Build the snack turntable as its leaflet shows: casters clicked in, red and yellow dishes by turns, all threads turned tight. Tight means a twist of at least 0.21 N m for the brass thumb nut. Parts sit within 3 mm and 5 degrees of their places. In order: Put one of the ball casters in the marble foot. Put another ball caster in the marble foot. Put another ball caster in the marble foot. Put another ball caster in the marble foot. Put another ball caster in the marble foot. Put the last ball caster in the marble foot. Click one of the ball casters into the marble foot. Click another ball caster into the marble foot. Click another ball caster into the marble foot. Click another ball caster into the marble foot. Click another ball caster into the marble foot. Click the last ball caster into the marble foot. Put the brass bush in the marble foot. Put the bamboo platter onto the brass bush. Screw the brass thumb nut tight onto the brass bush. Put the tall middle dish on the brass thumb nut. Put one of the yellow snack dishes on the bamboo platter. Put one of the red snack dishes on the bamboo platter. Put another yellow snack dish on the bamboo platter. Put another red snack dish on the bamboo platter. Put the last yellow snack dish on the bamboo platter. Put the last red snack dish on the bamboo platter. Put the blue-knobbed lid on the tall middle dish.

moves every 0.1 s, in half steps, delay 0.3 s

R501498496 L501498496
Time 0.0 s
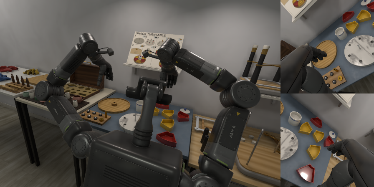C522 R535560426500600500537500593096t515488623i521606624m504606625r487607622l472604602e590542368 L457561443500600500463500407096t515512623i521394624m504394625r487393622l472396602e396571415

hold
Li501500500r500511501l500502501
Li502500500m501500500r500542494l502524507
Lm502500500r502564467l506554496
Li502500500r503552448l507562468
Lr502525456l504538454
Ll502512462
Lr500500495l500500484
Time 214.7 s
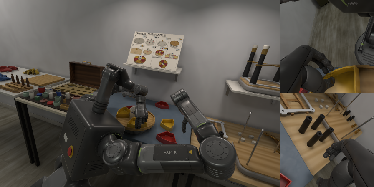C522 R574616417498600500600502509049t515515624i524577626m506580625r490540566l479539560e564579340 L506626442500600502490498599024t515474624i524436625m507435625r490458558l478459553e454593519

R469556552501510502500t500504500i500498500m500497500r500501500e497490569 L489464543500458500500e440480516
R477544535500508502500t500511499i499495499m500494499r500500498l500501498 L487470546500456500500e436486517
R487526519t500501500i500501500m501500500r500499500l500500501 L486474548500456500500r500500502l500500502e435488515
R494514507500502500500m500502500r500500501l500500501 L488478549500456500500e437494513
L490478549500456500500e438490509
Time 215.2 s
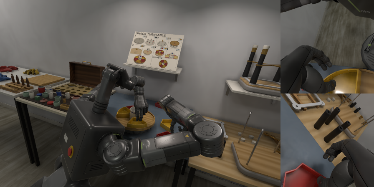C522 R565631432496600500600504499043t515517624i524575625m506576625r490541566l479539559e565578358 L505615448500600502467498594030t515476624i524431625m507431625r490459563l478460558e443586521

L489480551500456500500r500501501l501501501
L487480552500456500500
L487482552500458500500
L487482552500456498500
L489484551500456498500
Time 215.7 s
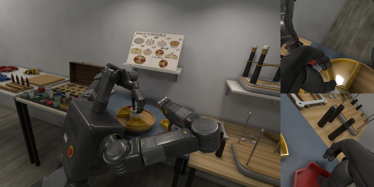C522 R564634434496600500600504497043t515518624i524576625m506576625r490540566l478539560e565579360 L502610460499600501435499576030t515476624i524431625m507431625r490460566l479461560e428585524

L489484551500456500500
L489486551500458500500e458494496
L487486552502456500500
L487486552502456500500
L487486552502456500500
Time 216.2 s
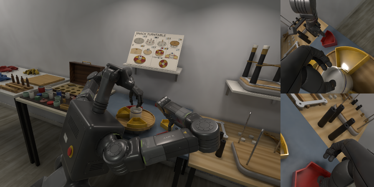C522 R564634434496600500600504497043t515518624i524576625m506576625r490540566l478539560e565579360 L500607473499600500413499549030t515476624i524431625m507431625r490460566l479461560e416585524

L489486551500458500500
L489486551500456498500
L487486552500456500500
L487488552502456500500
L487488550502456500500
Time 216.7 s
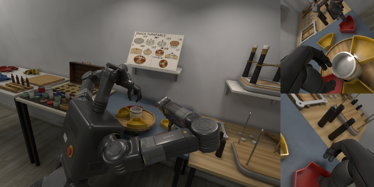C522 R564634434496600500600504497043t515518624i524576625m506576625r490540566l478539560e565579360 L497604486499600500401499515030t515476624i524431625m507431625r490460566l479461560e408585523

L489490551502456500500
L489488551500458500500e489494495
L489488553500456500500e489492495
L487490552502456500500
L487490552502456499500
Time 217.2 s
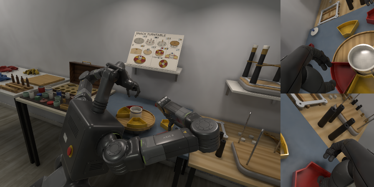C522 R564634434496600500600504497043t515518624i524576625m506576625r490540566l478539560e565579360 L494602499499600500402499478030t515476624i524431625m507431625r490460566l479461560e404585522

L487490550502458499500
L489492553502456500500
L489492553502456500500
L489494551502456500500
L489494551500456500500
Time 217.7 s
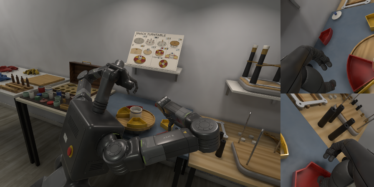C522 R564634434496600500600504497043t515518624i524576625m506576625r490540566l478539560e565579360 L491600512500600500416500446030t515476624i524431625m507431625r490460566l479461560e402584521

L490498549500458500500
L489504545502462500500
L492504533502470500500e504494499
L496502516
hold
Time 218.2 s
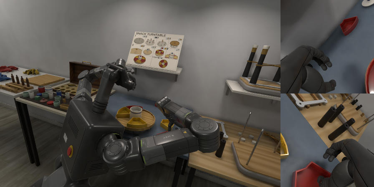C522 R564634434496600500600504497043t515518624i524576625m506576625r490540566l478539560e565579360 L489599524500600500440500420030t515476624i524431625m507431625r490460566l479461560e404583521

hold
hold
L499498498
hold
R500500498
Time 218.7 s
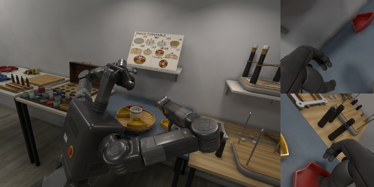C522 R564634434496600500600504497043t515518624i524576625m506576625r490540566l478539560e565579360 L488600528500600500449500414030t515476624i524431625m507431625r490460566l479461560e404582521

R501500496
hold
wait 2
R501516496t500503500i500497500m500498500
R503532497502500500500t500505500i500495500m500496500
R503542497i500495500m500496500
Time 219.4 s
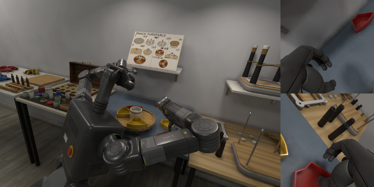C522 R564634434496600500600504497043t515518624i524576625m506576625r490540566l478539560e565579360 L488600528499600500449500414030t515476624i524431625m507431625r490460566l479461560e404583521

R502536499t500504500i500495500m500496500
R500524498t500503500i500495500m500496500
Rt500503500i500495500m500496500
Rt500503500i500495500m500496500
Rt500503500i500495500m500496500
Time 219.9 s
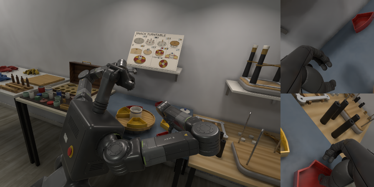C522 R565642434496600500600504497031t515523624i524569625m506571625r490540566l478539560e567584360 L488600528499600500449500414030t515476624i524431625m507431625r490460566l479461560e404583521

Rt500504500i500495500m500496500
Rt500504500i500495500m500496500
Rt500504500i500494500m500496500
Rt500504500i500494500m500496500
Rt499504500i500494500m500496500
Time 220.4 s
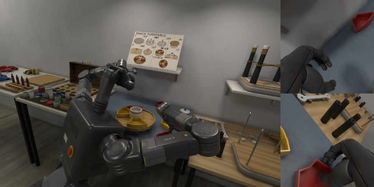C522 R565642434496600501600504497020t515528624i524561626m506565625r490540566l478539560e567584360 L488600528499600500449500414030t515476624i524431625m507431625r490460566l479461560e404583521

Rt499504500i500494500m500496500
Rt500504500i500494499m500496500
Rt500504500i500498499m500496500
Rt500504500m500496500
Rt500499500m500496500
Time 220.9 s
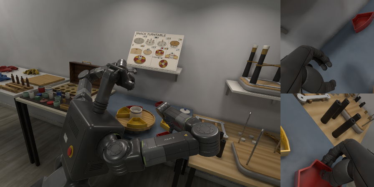C522 R565642434496600501600504497006t515534624i524553626m506559625r490540566l478539560e567584360 L488600528499600500449500414030t515476624i524431625m507431625r490460566l479461560e404583521

Rt500499500m500495500
R499494498m500495500
R499480498500494500500t502519494i498492497m500494496r500500498l501500499
R498462500500486500500t504535483i496485493m499487491r500500497l501500497
R493448504500474500500t507545472i494479488m498482486
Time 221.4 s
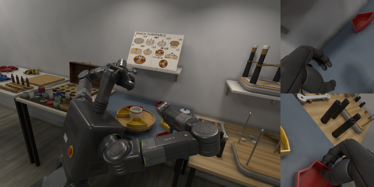C522 R565642434496600500600504497003t515535624i524553625m506552625r490540566l478539560e567584360 L488600528499600500449500414030t515476624i524431625m507431625r490460566l479461560e404583521

R487444509500464500500t506542473r500500497l501500497e492474482
R479446518500458500500t506542474i493479489m497480488r500500497l501500497
R476450523500458500500
R470458530500458500500i494478488m498481488r500500497l500500498
R469462534502458500500t507542474l500500498
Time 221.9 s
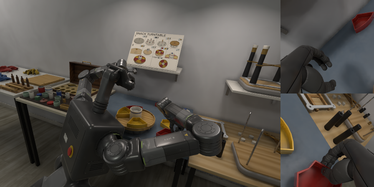C522 R563632436496600499598504519000t515539623i524551624m507552624r490540562l479539556e565579356 L488600528499600500449500414030t515476624i524431625m507431625r490460566l479461560e404582521

R465468535502458500500
R465472535501458502500r500501497l500501498
R462476536500458502500
R462478536500458500500
R462480538500458500500
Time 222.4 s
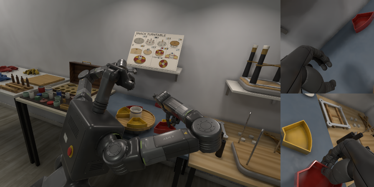C522 R555624444497600498586504551000t515539624i523551625m506552624r490540559l479540553e564577358 L488600528499600500449500414030t515476624i524431625m507431625r490460566l479461560e404582521

R462482538500458500500r499501499l500501499
R462484538502458500500e497498522
R460484537502458500500
R460486537502458500500r500502499l500501500
R459488539500458500500
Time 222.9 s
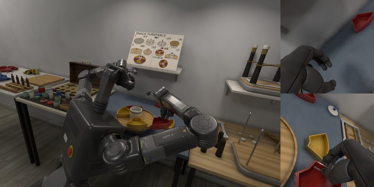C522 R546620454497600497563504577000t515539624i523551625m506552624r490542556l478541551e564577363 L488600528499600500449500414030t515476624i524431625m507431625r490460566l479461560e404582521

R459492539500458500500
R459492539500458500500
R459494539501458502500
R460496537500458502500
R460498537500458500500
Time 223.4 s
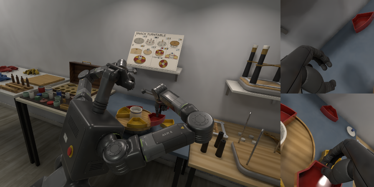C522 R537618463499600496533504594000t515539624i523551625m506552624r490543556l478542551e563578371 L488600528499600500449500414030t515476624i524431625m507431625r490460566l479461560e404582521

R460500537500460500500
R465506535502462500500
R470510528502466500500
R484508515
R493502504500492500500
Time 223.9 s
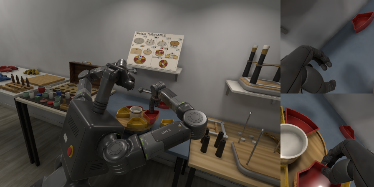C522 R527618473500600496500504600000t515539624i523551625m506552624r490543556l478542551e562582380 L488600528499600500449500414030t515476624i524431625m507431625r490460566l479461560e404582521

hold
hold
hold
R491508504496500501500m499482489
R483516510493502502500
R481524510493502502500
